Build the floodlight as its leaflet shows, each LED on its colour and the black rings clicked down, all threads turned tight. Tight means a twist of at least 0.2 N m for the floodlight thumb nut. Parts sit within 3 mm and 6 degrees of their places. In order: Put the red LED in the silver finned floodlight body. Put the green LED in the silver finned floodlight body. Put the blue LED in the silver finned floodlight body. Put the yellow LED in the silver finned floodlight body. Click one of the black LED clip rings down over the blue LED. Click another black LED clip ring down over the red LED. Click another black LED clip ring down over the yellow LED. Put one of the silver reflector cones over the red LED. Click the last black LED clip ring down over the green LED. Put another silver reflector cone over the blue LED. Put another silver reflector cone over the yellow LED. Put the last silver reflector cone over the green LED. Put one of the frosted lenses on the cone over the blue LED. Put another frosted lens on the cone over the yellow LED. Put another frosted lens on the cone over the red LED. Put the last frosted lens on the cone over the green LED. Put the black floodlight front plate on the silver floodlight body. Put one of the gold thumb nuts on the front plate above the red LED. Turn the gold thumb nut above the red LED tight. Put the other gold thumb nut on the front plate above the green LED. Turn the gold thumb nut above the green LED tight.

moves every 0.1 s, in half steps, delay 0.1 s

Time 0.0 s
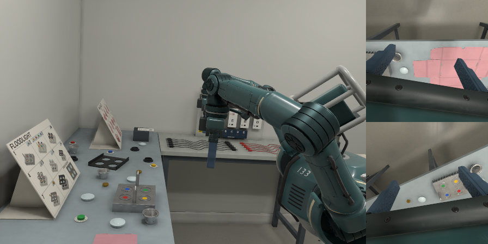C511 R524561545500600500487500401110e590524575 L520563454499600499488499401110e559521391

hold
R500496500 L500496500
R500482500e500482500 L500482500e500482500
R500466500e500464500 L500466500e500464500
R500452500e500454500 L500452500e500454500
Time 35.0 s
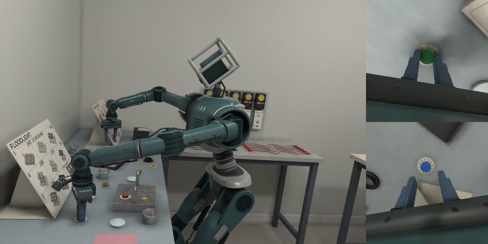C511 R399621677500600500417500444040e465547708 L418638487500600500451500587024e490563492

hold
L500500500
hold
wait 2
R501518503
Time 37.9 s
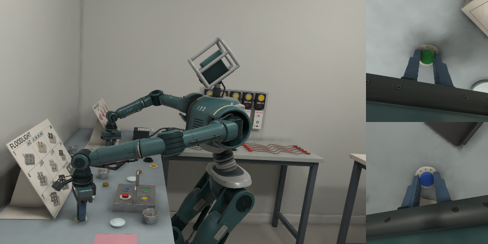C511 R400637678500600500417500444024e462552706 L418637487500600500451500587024e491562492

R522456440 L552450519
R531456417 L571444527
R536456406 L583442531501500498500e570450444
R536460401 L587442533e569454453
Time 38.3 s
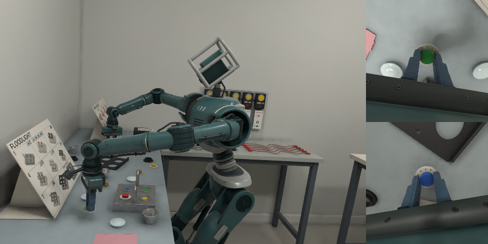C511 R403629668500600500417500444024e463549706 L427627491499600499451500587024e500554482

R537462400 L588440534e573460458
R537470400 L588442534
R539478398 L588442534
R538488395 L590446535
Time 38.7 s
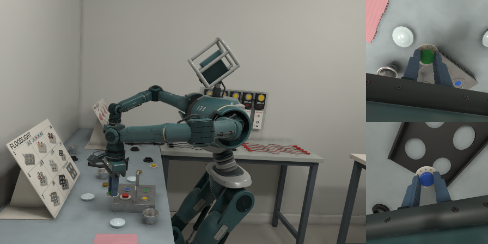C511 R411621647500600500417500444024e458545701 L445615498499600500451500587024e515546473

R539496393 L592452536
R539500393 L595460538
R541500395 L594464540
R541496395 L590470538e553494490
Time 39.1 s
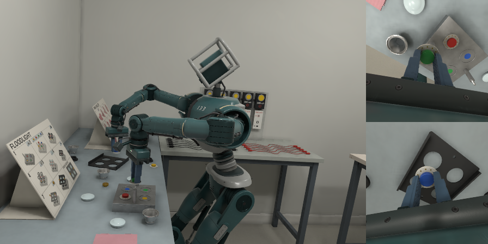C511 R419619625500600500417500444024e451543689 L464605505499600500451500587024e529543468

R539494393e468486415 L583474535499500497500e547494491
R536492394 L562482526e532498495
R536490394500500500500 L538488516
R538492395 L517494507
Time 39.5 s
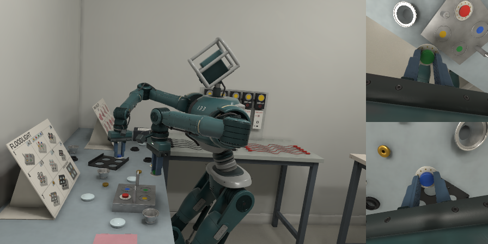C511 R427618603499600500417499444024e444541672 L480599513499600499451500587024e539543466

R538492395
R536490394
R536488394498500499500
R535490396e507498401
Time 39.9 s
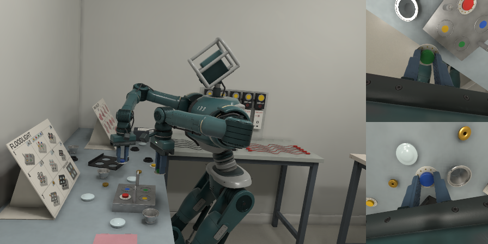C511 R434616580500600500417500444024e441540652 L482599514500600500451500587024e540543466

R535490396
R536488394
R535488396
R532486401
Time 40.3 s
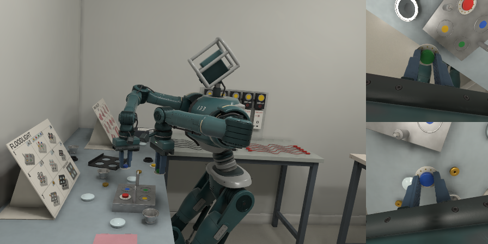C511 R442614558500600500417500444024e444541631 L482599514500600500451500587024e540543466

R529488411
R524492434
R514496459
R505498482
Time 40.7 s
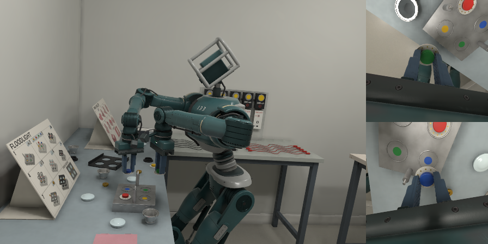C511 R448611540500600500417500444024e451543614 L482599514500600500451500587024e540543466

hold
R500500500
hold
R500502500
R498514503
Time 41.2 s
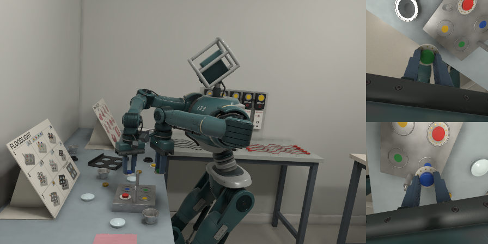C511 R449611538500600500417500444024e452543611 L482599514500600500451500587024e540543466

R495530504
R494554505
R495570504
R498562503
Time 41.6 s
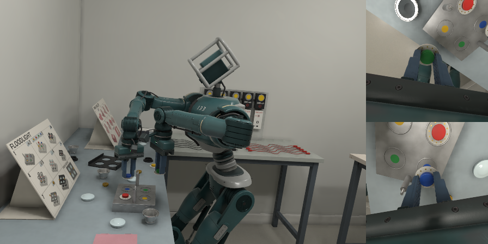C511 R448617538500600500417500444024e451547611 L482599514500600500451500587024e540543466

R499544502
R500522500500500500500
hold
hold
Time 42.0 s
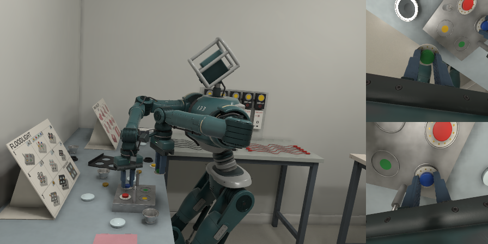C511 R448627539500600500417500444024e451552611 L482599514500600500451500587024e540543466

hold
R500506500
R500512500
hold
hold
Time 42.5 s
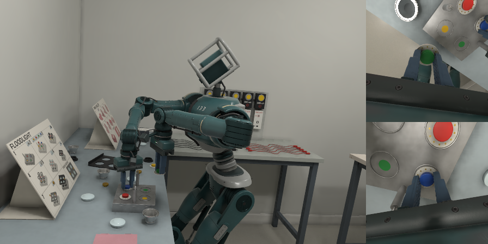C511 R448629539500600500417500444024e452553611 L482599514500600500451500587024e540543466

hold
R500502500500500500511
hold
hold
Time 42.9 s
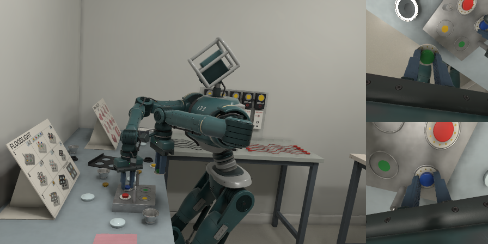C511 R448629539500600500417500444029e452553611 L482599514500600500451500587024e540543466

hold
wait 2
R500488500
R500472500500500500520
R499444502
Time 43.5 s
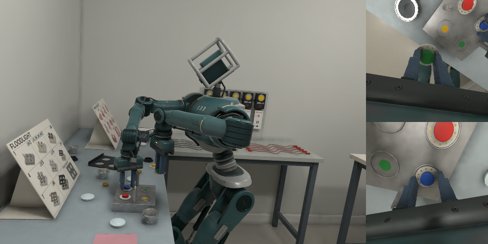C511 R448627539500600500417500444035e451553611 L482599514500600500451500587024e540543466

R499422504
R499404509500502500500
R499400519500504500500e497438525 L499502502
R496406541500510500500e490436546 L493506514
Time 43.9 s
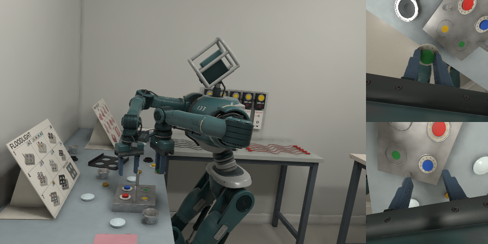C511 R448610540500600500416500445055e451544613 L482599514500600500451500587024e540543466

R494422561499516497500e484444566 L484514530
R490456585499522497500 L469526556
R490488600498526499500 L457538577
R488512606498526499500 L449542589
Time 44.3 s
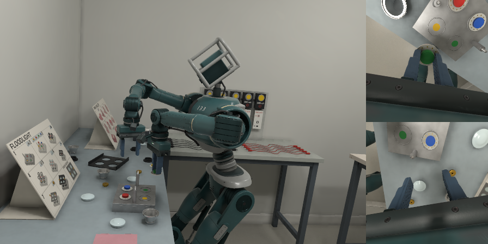C511 R446597554500600499410500456055e448533626 L478603522500600500451500587024e532541467

R488520603499528497500 L452542588e395492547
R488512599503528499500 L464532567
R490498588504526501500 L478520543
R495494567504520501500 L489508519
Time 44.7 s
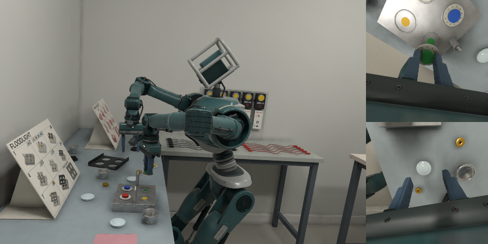C511 R444600575500600498403500475055e444531648 L469610538500600499451501587024e511540476

R498496542503512499500
R499498519503506499500
L500500500
hold
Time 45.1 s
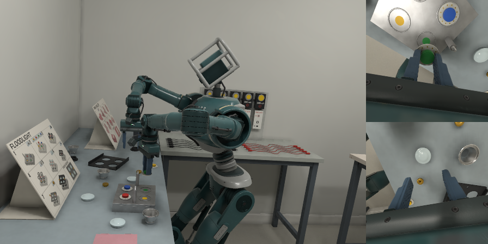C511 R444599583500600500401500483055e444530657 L468611539500600500451500587024e508540478

R500500500
L501502498
L501514498
L501530496
L501554496
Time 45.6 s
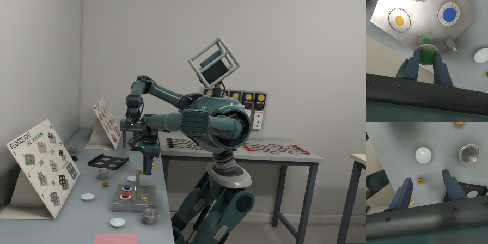C511 R444599583500600500401500483055e444530656 L468612539500600500451500587024e508541478

L499572497
L501566498
L498544499
L498520499
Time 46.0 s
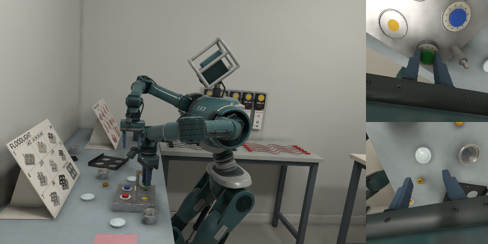C511 R444599583500600500401500483055e444530656 L468625539500600500451500587024e506547478

hold
hold
hold
L502506501
L502512501
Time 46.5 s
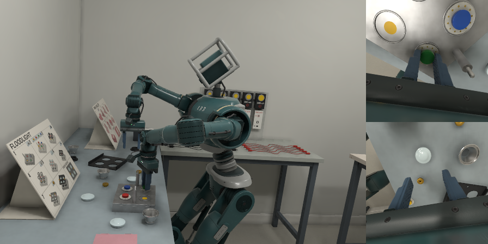C511 R444599583500600500401500483055e444530656 L468627538500600500451500587024e506549478

L502510501
hold
hold
L500502500501500498511
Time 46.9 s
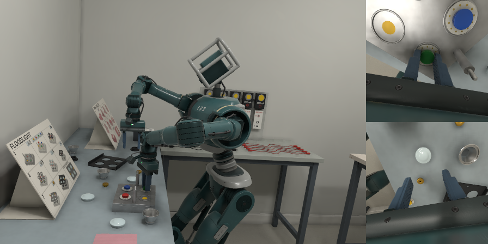C511 R444599583500600500401500483055e444530656 L468629539500600500451500587024e506549478

hold
hold
hold
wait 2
R495500514 L501490498
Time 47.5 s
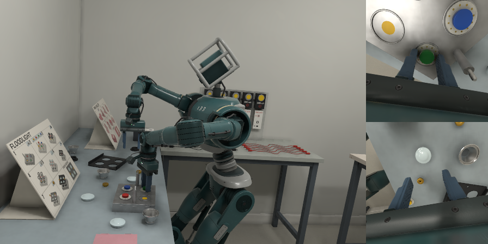C511 R444599583500600500401500483055e444530656 L468629539500600500451500587035e506549478

R490500532 L502478504500500500505
R481500560e508498559 L509468526499508502500e488476511
R474500584e513502580 L515466552499520502500
R470500601e521506597 L524472575500530500500
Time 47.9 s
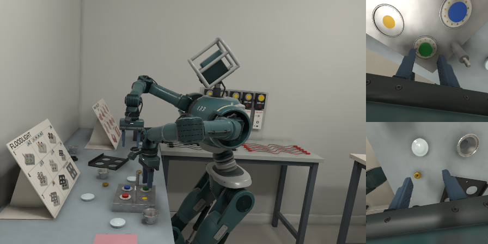C511 R441599592500600500401500483055e445530663 L469624542500600500454500589040e505547479

R467500608e529512602 L529480588500534500500
R467500611e536516603 L532486595500536500500
R467500611e541520596 L531492596500536500500
R468500604e543520585 L531498596500536500500
